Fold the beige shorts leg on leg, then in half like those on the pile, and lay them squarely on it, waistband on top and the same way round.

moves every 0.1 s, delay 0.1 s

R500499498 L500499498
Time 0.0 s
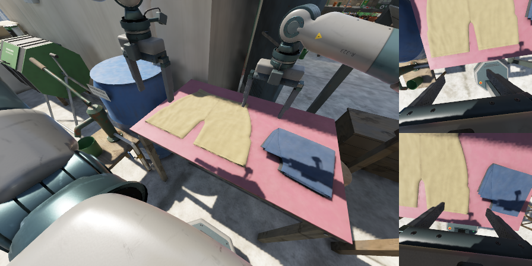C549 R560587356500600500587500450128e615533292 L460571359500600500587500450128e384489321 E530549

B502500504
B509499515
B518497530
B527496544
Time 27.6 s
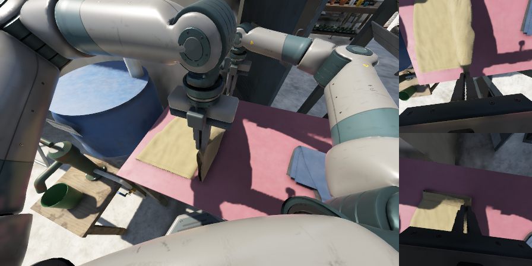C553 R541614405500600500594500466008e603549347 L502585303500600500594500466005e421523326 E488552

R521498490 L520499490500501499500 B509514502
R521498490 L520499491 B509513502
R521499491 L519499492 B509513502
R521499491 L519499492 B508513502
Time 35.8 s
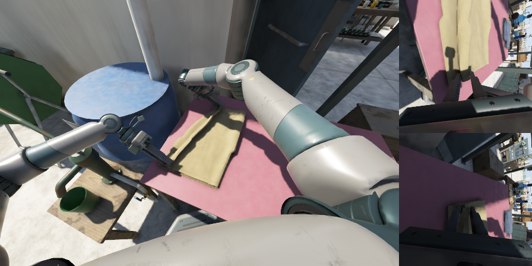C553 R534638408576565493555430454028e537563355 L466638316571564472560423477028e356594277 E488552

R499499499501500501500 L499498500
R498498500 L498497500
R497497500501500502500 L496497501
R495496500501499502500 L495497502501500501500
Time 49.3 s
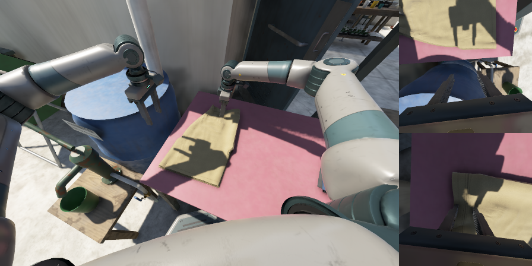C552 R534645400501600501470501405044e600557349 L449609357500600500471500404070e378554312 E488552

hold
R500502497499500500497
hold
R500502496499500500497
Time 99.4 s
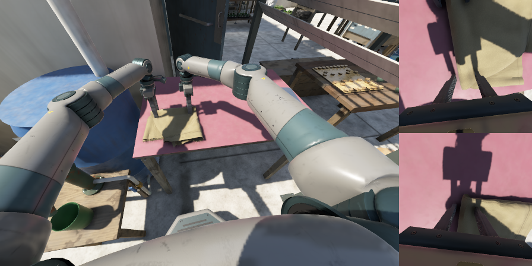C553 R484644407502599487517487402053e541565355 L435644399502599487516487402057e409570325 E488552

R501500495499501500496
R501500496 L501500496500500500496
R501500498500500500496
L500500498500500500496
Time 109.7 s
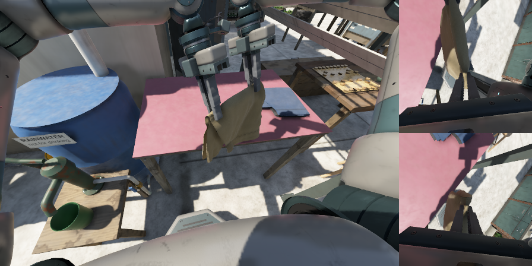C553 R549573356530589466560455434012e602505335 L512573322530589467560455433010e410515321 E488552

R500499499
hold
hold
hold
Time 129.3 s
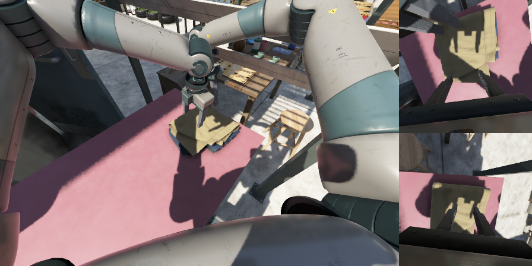C553 R515611382523594475564466431050e565519352 L494606352489598518566520428080e422514323 E488552

R511513492494500493500 L535514491507500506500e553502504
R510513493494500494500 L534515492506500506500e554504502
R510512494494500494500 L533516492506500506500
R509513495494500494500 L532517493506500506500
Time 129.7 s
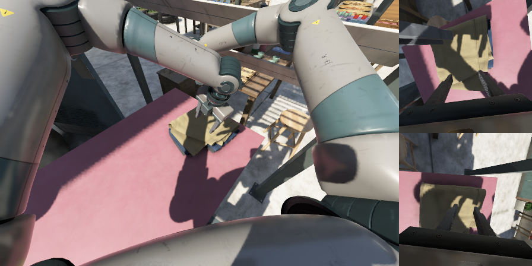C553 R519616380531589466560455435050e562524353 L506611349482595526564531430080e441514325 E488552

R508513496494500494500 L531518493507500506500
R507512497495500495500 L529518494506500506500
R506510498495500495500 L526518495506500505500e540522500
R504507499496500496500 L521514497505500504500e529526502
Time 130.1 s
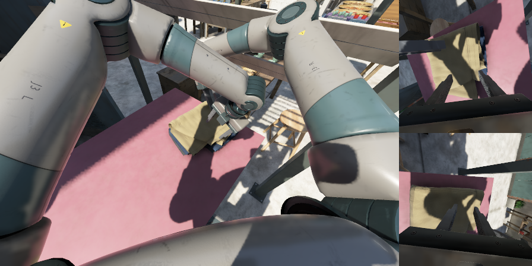C553 R522621379536584460557446438050e558530355 L517618347475591533562541433080e459517324 E488552

R502506499497500497500 L515511497e518524503
L508506498502500501500e510516502
hold
hold
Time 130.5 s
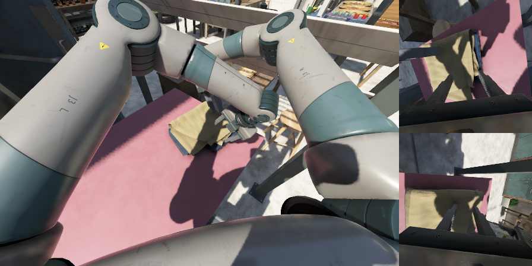C553 R524623379539581456555441441050e555534355 L523623347471589536560546435080e467525324 E488552

hold
hold
R500499499
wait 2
L498499499
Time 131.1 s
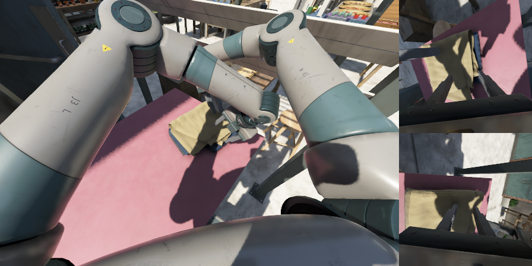C553 R524624379540581457555441440050e555534356 L524623347471588537560547435080e468525325 E488552

hold
hold
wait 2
R499500498 L500500499e498506502
R499501498 L500502500e496511504
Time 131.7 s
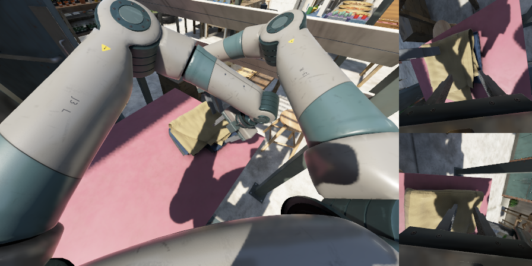C553 R524623379540581457555441440050e555534356 L523623347471588537560547435080e467525325 E488552

R500503499 L499505501501501499500e493516506
R500505499 L498507502e492517506
R500506499 L498509503502502498500e491518506
R500507498 L498509503502502498500e491519506
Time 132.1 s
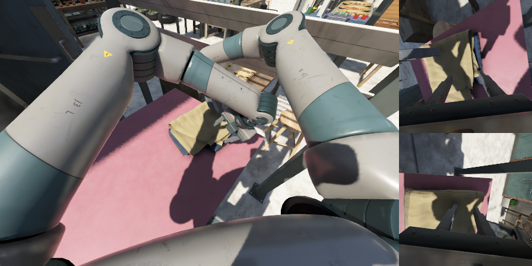C553 R524625379540581457555441440050e555535356 L523625347472588537560547435080e466529326 E488552

R500506498 L498510504502502498500e488522507
R500507498 L497510504502501498500e489520506
R500507499 L496510504502501498500e489516505
R500508499 L496509504502501498500
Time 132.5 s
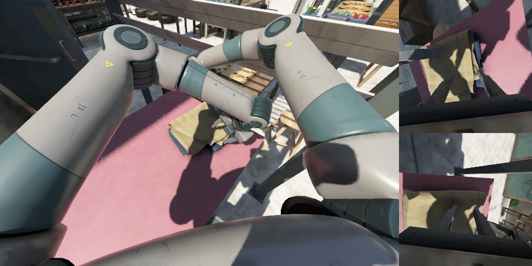C553 R524627379540581456555441440050e555536356 L523628349475588540560547435080e462535328 E488552

R501507498 L495509504502501498500
R501507498 L495509505502501498500
R501507498 L494508505
R500506499 L494507505501501499500
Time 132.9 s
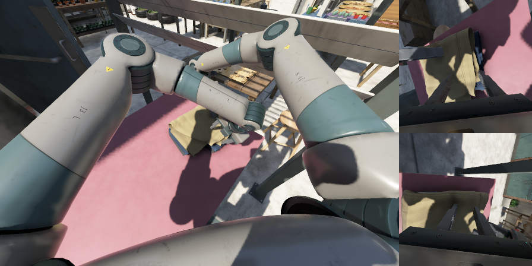C553 R524630379539581457555441440050e555538356 L522632351477588542560547435080e460538329 E488552

R500505499 L495505503501501499500
R500504499 L496503502
L497502501
hold
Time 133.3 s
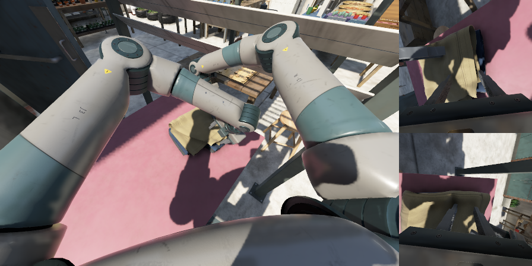C553 R525632379539581457555441440050e555540357 L520634352479588543560547435080e458540330 E488552

hold
L499499500
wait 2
R500501498 L499501499
R500502498 L499502499
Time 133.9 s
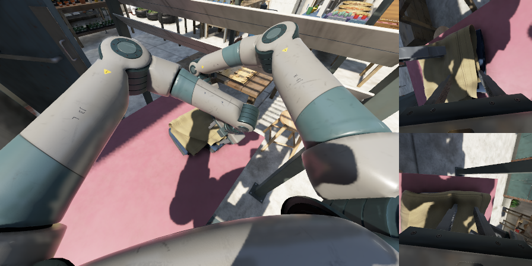C553 R525633379539581457555441440050e555540357 L520634353479588543560546435080e457540330 E488552

L498503499
R500502499
L497501499
L497501499
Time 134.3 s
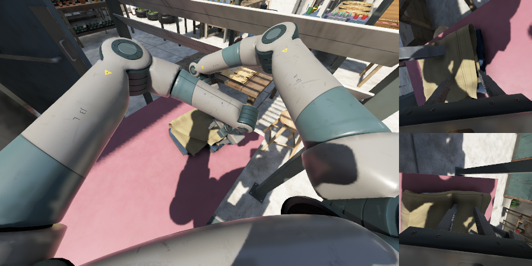C553 R525633379539581457555441440050e555540357 L520635353479588543560546435080e457541330 E488552

L496501498
L495500497
L493500496
L492500495
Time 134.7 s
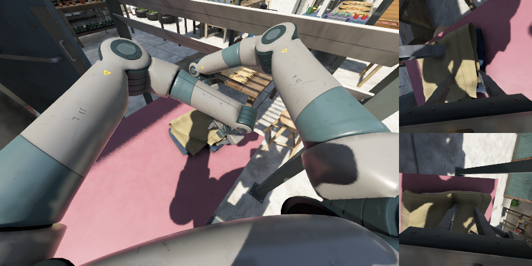C552 R525633379539581457555441440050e555540357 L519635352479588543560546435080e456541330 E488552

L492500494
L492500493
hold
L496500497
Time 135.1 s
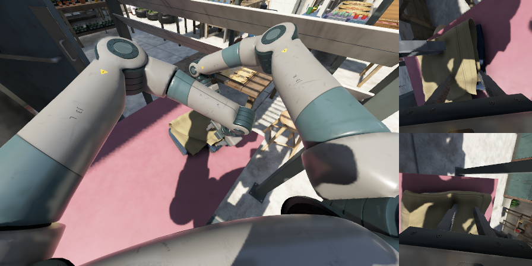C553 R525633379539581457555441440050e555540357 L517635351479588543560546435080e455540330 E488552

hold
hold
L496500498
L495500496
L494499495
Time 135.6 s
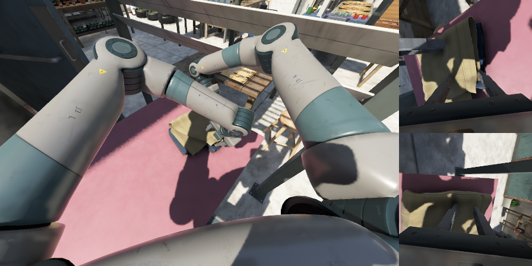C553 R525633379539581457555441441050e555540357 L516635350479588543560546435080e454540330 E488552

L493499495
L493499496
L493500496
L494500495
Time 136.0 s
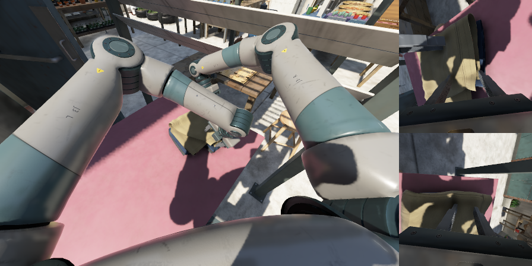C553 R525633379539581457555441441050e555540357 L514635349479588543560546435080e453540330 E488552

L494500495
hold
hold
hold
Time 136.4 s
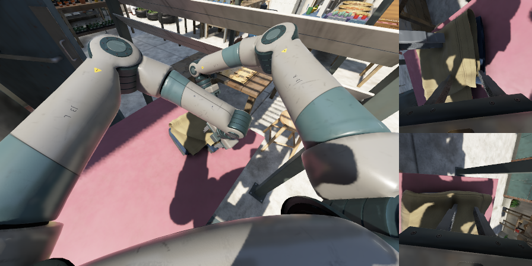C553 R525633379539581457555441441050e555540357 L513635347479588543560546435080e451540331 E488552

hold
R500498498 L499498499
R500495498e496498500 L500495498
R500491499e497495499 L501492496
R500487499 L503489495
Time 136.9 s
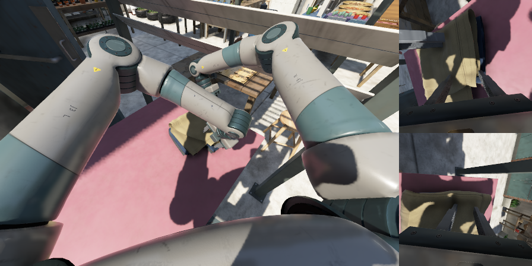C553 R525633378539581456555441440050e555540356 L513634347479588543560546435080e451539330 E488552

R499484499 L504487494
R499482498501500500500 L505485493500500499500
R498482498501500501500 L504484492499500499500
R498481499 L504484492498500498500e499489498
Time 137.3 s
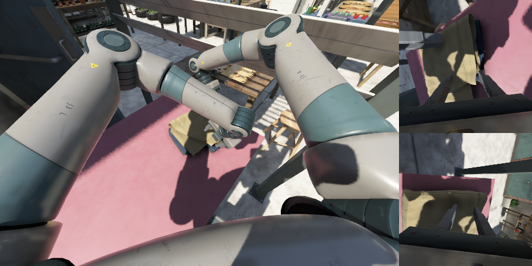C553 R525628378539581457555442440050e555536356 L514630345479588543560546435080e452537330 E488552

R497481500501500501500 L504485491e497490499
R496482500501500501500 L504485491498500498500e496491499
R495482500502500501500 L503485490
R495482500 L503485490498500498500
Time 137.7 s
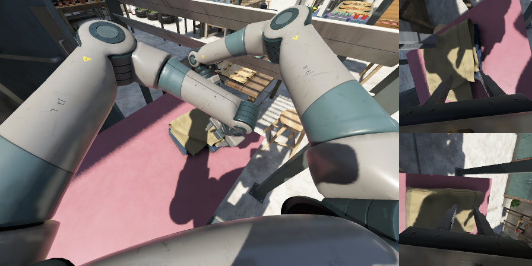C553 R524622379538582458556443439050e557532355 L516625343481589541561544434080e452533329 E488552

R495483501501500501500 L503486490
R495485501501500501500 L502488491
R496488501 L501490493499500499500
R497491500 L501493494
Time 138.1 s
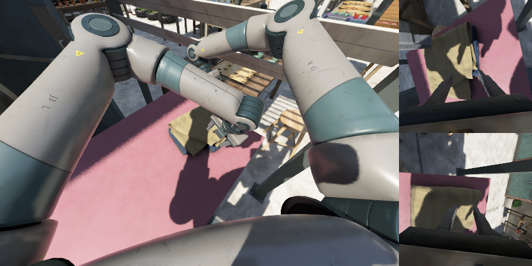C553 R522616380537583459557445439050e557529355 L517621340482590540561542433080e451530329 E488552

R498494499 L500495496
hold
hold
hold
hold
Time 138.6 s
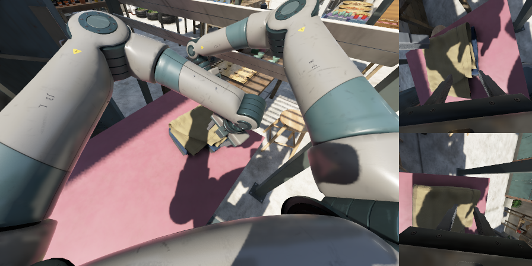C553 R522615380537583459557445439050e557527354 L517619339483590539562541433080e451529329 E488552

hold
R499499498
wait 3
R498496498501500500540 L497494496499500500540
R497493498501500501540 L495489493499500499540
R495490498501500501540 L491481489499500499537
R493487498501500501540 L487476485498500499500
